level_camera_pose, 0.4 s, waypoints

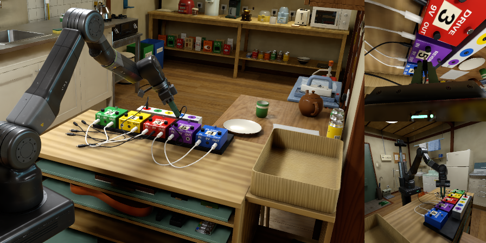R 8 589 1573, 52 85 5, -10 0 100, 11. Base. Camera 720, 2 37 93, 100 -5 0
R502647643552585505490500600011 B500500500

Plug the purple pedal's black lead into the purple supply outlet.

R515648666574561529463500593000
